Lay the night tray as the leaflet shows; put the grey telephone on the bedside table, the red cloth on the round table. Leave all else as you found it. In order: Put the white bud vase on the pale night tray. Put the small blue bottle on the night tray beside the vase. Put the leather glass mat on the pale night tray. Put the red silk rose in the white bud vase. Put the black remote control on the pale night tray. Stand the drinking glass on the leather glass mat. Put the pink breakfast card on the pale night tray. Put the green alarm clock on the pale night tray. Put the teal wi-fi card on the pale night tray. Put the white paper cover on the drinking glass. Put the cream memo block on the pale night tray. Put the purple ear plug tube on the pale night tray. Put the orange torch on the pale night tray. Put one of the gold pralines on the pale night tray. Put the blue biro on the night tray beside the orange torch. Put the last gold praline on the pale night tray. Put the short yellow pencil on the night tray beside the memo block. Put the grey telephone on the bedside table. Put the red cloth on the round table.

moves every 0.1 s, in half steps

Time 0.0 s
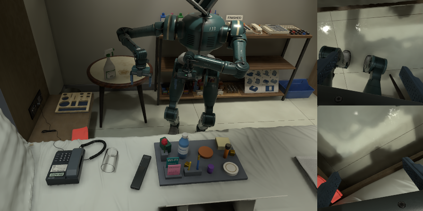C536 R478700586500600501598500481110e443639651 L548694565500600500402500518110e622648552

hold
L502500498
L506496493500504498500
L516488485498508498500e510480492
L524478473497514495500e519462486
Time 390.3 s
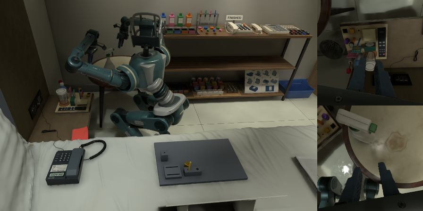C536 R428685707475597508531500595030e502649743 L383685634475597505480500402016e381654561

L507490497
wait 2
L500500500
B500500501
B499500508
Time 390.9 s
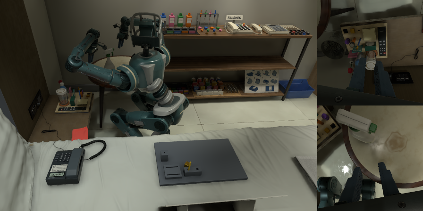C536 R428685707475597508531500595030e502649743 L383685634475597506478500402016e382652560

B498500521
B497500535
B496500549
B496500560
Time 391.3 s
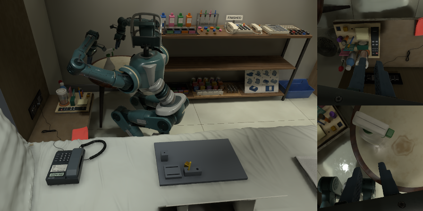C536 R422685702475597506524500597030e492649743 L383685626474597504486500401016e389652550

B495499568
B494499572
B494499574
B495500572
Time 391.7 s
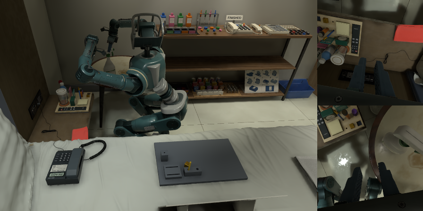C536 R408685683474597500501500600030e468649740 L387685600474597498509500400016e408652529

B495500567
B495500559
B496500548
B497500535
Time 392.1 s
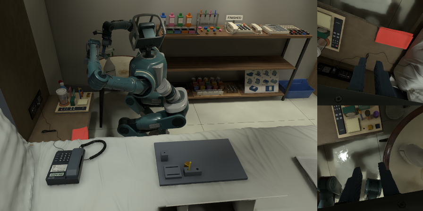C536 R400685666474597496483500599030e449649733 L394685581475597493527500404016e427652515

B499500520
B500500509
B499500511
B498501524
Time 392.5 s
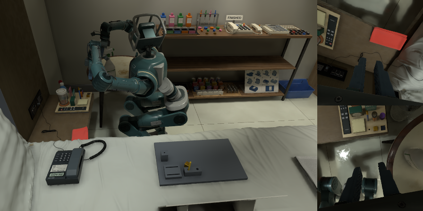C536 R398685662475597494479500598030e444649730 L397685576475597492531500405016e433652512

B497501540
B496502553
B495502563
B495502569
